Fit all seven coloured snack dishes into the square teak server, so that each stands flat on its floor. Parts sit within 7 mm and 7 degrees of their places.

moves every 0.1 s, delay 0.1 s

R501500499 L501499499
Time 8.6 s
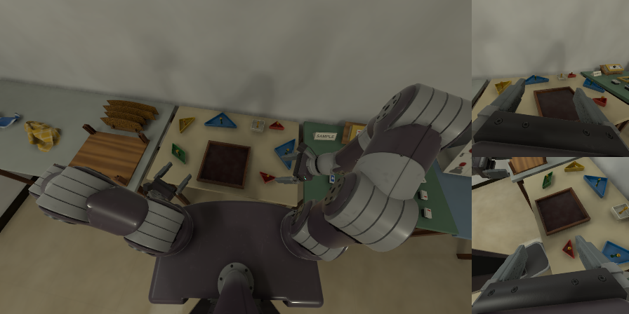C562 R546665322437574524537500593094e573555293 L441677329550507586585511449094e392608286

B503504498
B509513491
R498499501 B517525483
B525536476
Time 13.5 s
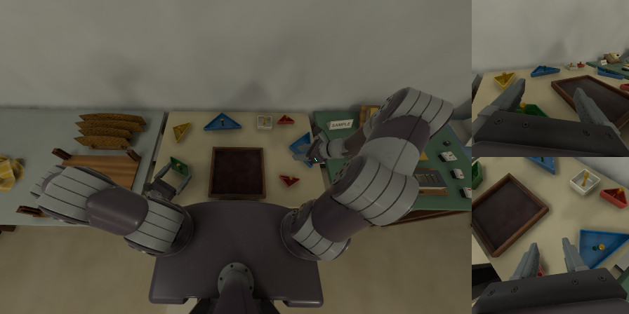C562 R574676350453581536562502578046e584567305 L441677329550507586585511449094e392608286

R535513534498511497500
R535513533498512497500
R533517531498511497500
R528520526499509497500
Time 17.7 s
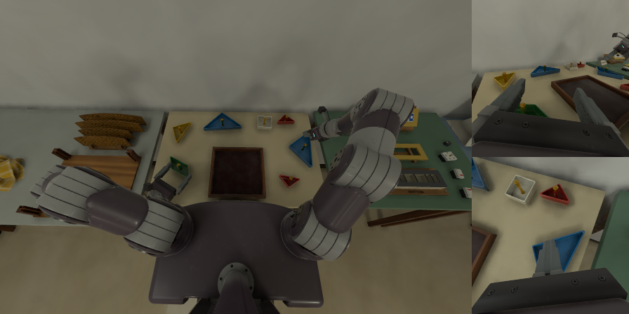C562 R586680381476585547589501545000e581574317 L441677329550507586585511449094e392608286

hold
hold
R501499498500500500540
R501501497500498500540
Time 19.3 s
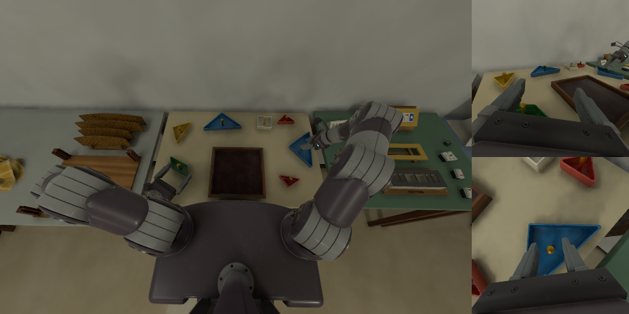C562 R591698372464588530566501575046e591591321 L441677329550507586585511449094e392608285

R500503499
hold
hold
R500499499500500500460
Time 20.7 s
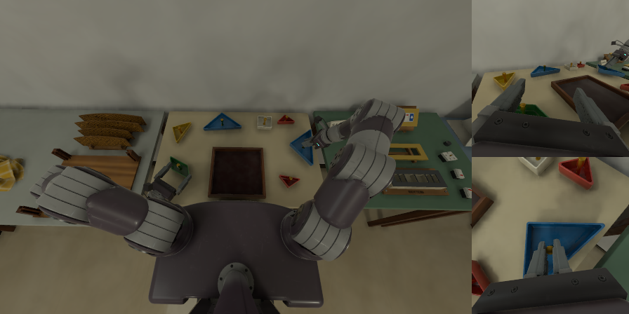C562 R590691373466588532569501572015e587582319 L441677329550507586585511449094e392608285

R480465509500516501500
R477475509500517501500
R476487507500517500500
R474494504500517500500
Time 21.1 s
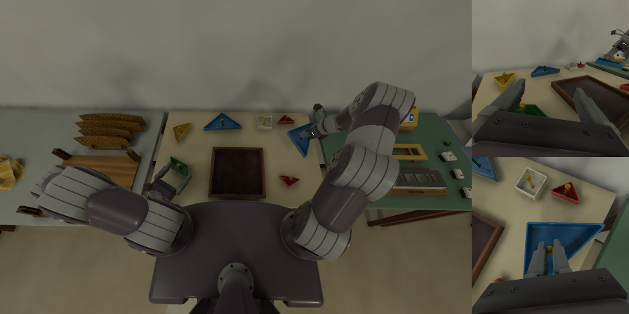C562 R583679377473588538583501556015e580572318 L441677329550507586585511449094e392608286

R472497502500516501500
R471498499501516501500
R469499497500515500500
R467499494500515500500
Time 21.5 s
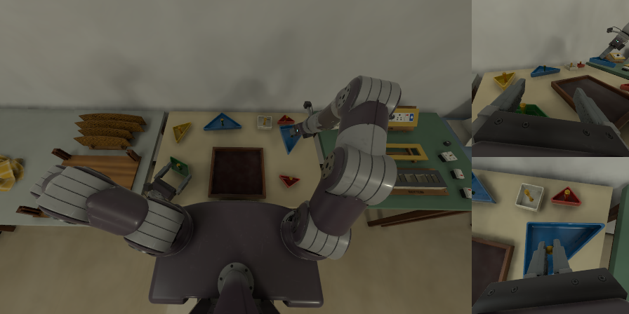C562 R571678378484588544595501532015e569568316 L441677329550507586585511449094e392608285

R466499492500515500500
R465498489500514501500
R464499486500514501500
R463499483500513501500
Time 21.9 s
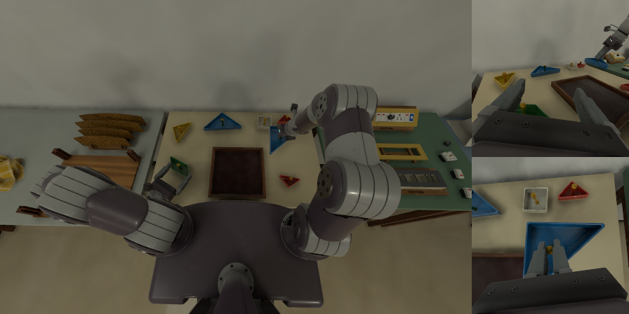C562 R554678374496588546600501507015e552569308 L441677329550507586585510449094e393608285

R462499481500512501500
R462500478499512501500
R462500474499512500500
R463500472500512500500e478502480
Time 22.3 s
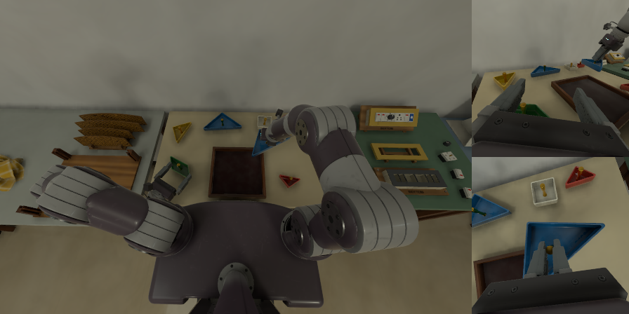C562 R539678367504589546599501489015e544571299 L441677329550507586585510449094e393608286

R465500470500511501500e478497487
R466500467499510501500
R467500465499510501500
R470501462499510501500
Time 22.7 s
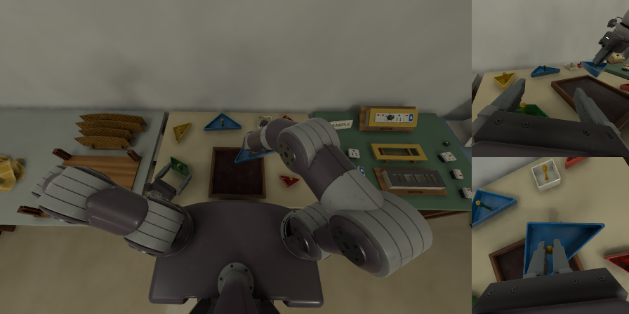C562 R521678352514589544595501470015e533572289 L441678329550507586585510449094e393609286

R473501460499510501500
R476500459499510501500
R479502458499510500500
R483508458499510500500
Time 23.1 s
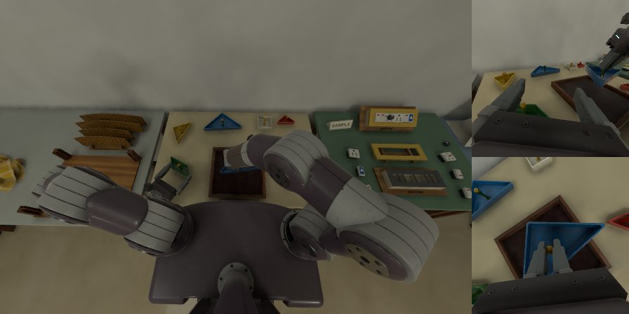C562 R510678337519589542590501456015e528571283 L441678329550507586585511449094e393609286

R487515461499509500500
R492522472499506500500
R497525484499504501500
R499520493
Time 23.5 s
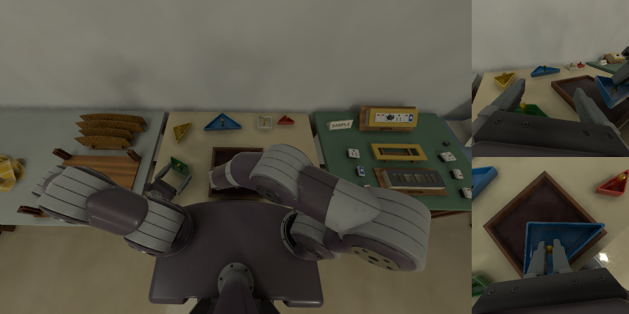C562 R504686321526588539583500444015e520577279 L442678329550507586585511449094e393609286

R501513497
R501507499
R501503500
R501501500
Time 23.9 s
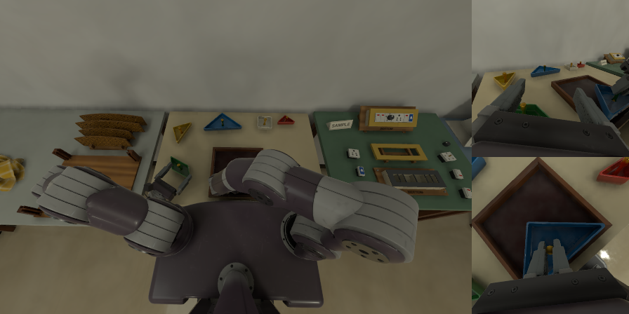C562 R504691320525589538583501444015e519580279 L442678329550507586585511449094e393609286

hold
Re480490511
hold
Re480490511
Re480490511
R502499500
Re481490511
Re480490511
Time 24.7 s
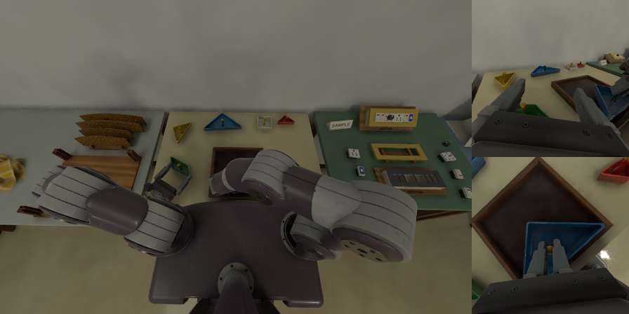C562 R504692320525589538583501444015e519580279 L442678329550507586585511449094e393609286

Re480490511
Re480490511
Re480490511
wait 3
Re492497504
Re489495506
R502500499500500499500
R504501498500501498500
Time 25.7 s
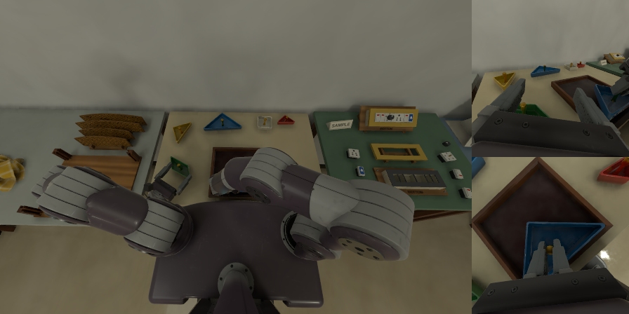C562 R504692320525589538583501444015e517579281 L441678329550507586585511449094e393609286

R505501497
R504503498501500499500
R502504499
R501505499500500500500
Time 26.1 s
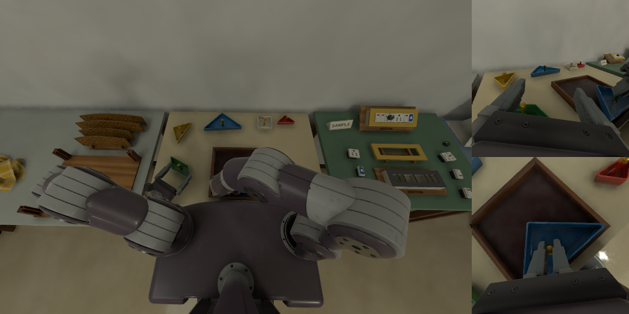C562 R505693319528588539582499443015e517580280 L442678329550507586585511449094e393609286

R500505500
R501504500
R501504499
R501505499
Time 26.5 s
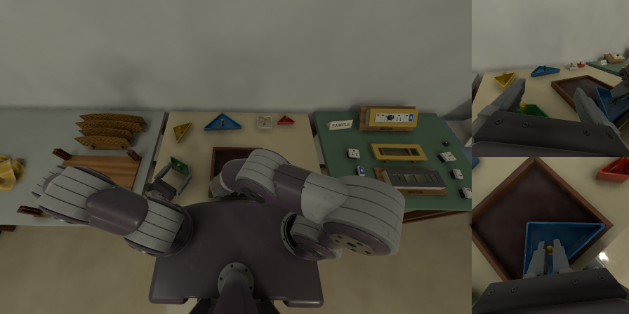C562 R506696319528588539582499443015e516583281 L442678329550507586585510449094e393609286

R501505500
R500504500
R500503499
R501502499500500500531
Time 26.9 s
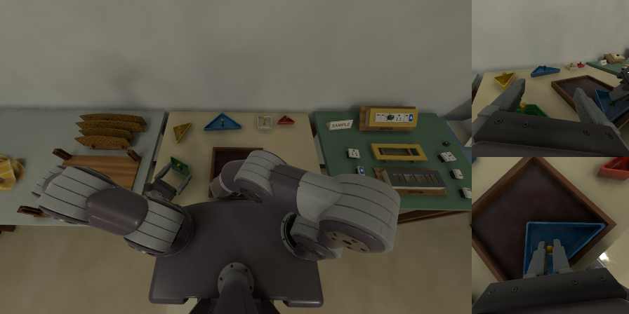C562 R505698319528588539582499443015e515585281 L442678329550507586585511449094e393609286

hold
R501501500
hold
hold
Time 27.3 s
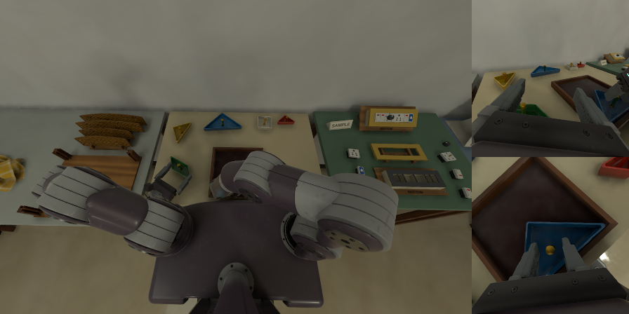C562 R506699319528588539582499443046e515585282 L442678329550507586585511449094e393609286

hold
R501491499
R502482500
R504474504
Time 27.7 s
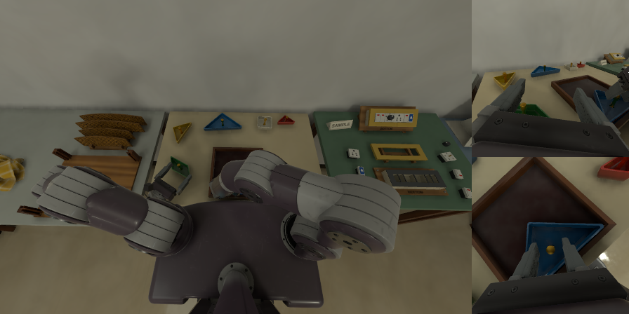C562 R506695319528588539582499443046e516582281 L442678329550507586585510449094e393609286

R508471510
R518476522501500499500
R526484534501499499500
R531492541501499499500
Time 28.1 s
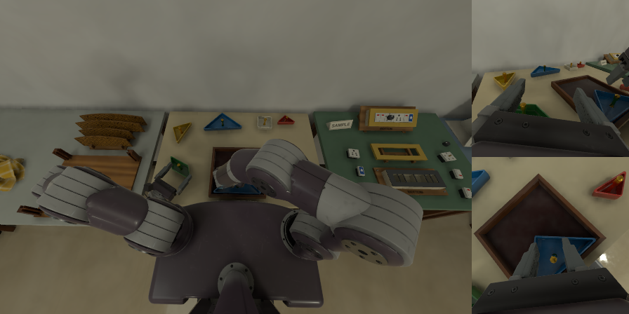C562 R511686326527588539582499443046e521575282 L442678329550507586585511449094e393609286

R533497544502499499500
R534499545503499498500
R533499545
R533498544502500499500
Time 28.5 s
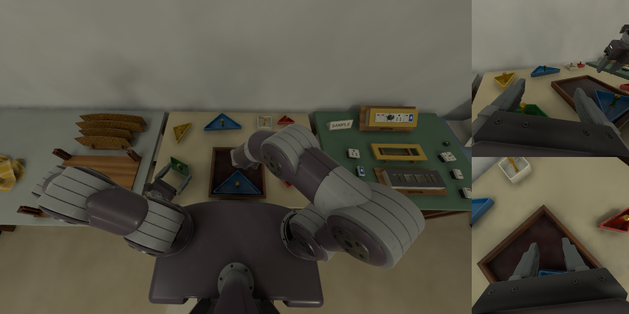C562 R524685346528587541583499445046e528575290 L441678329550507586585511449094e393609286

R533498545503499499500
R534499544
R534499544502499498500
R533499545502499498500
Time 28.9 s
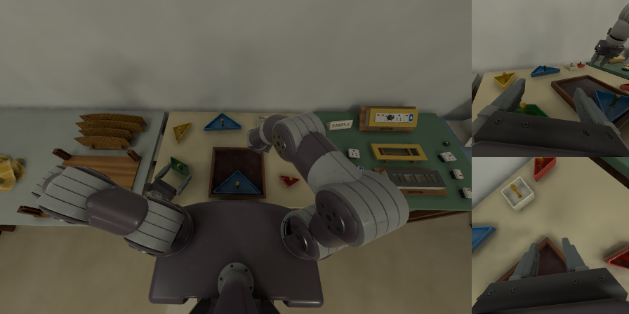C562 R539684365528586543584499445046e535578301 L441678329550507586585511449094e393609286

R533499544503499499500
R533498544
R533498544502499499500
R533499544502499498500
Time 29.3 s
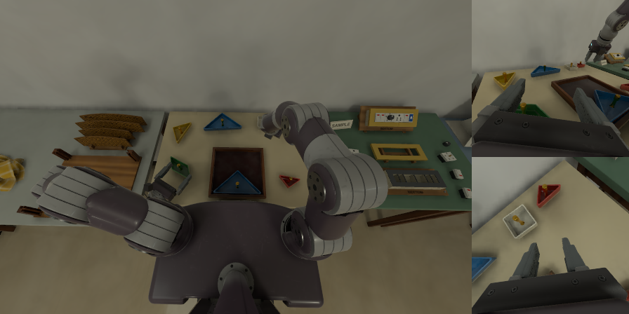C562 R553684385529585545585499447046e542582313 L441678329550507586586510449094e393609286

R533499544503499499500
R534499544503499499500
R533500544
R530505541502500499500
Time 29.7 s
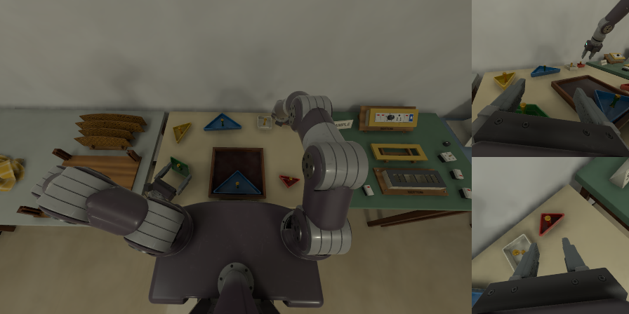C562 R567684404529583547585499448046e549587325 L441678329550507586586510449094e393609285

R526510534502499499500
R516509521
R507507509502500500500
R503505503
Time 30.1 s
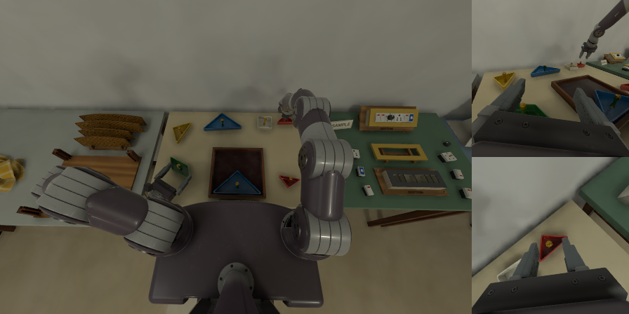C562 R575689416530582548586499448046e555597334 L441678329550508586585511449094e392609285

R502503501
hold
hold
hold
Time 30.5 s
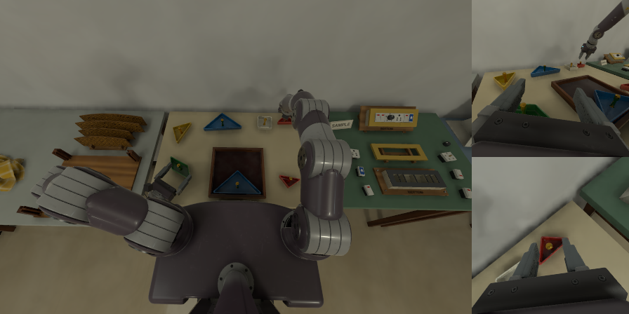C562 R576690417530582549585500448046e555599334 L441678329550507586585511449094e392609285

hold
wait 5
R501508502e500508504
R501517506e500518508
R501521507
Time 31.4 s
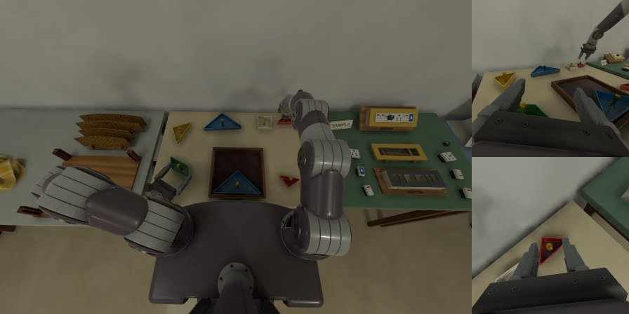C562 R576693418530582549585500448046e556603336 L441678329550507586585510449094e393609285

R501520505
R501514503501499500500
R501508501
hold
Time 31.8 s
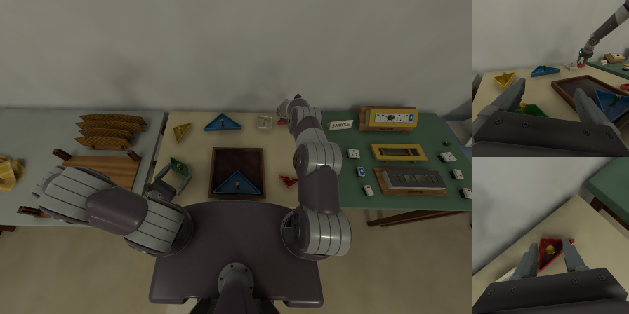C562 R576700420530582549586500449046e556610337 L441678329550507586585511449094e392609285

hold
hold
R501499499500500500460
R501499499500500500460
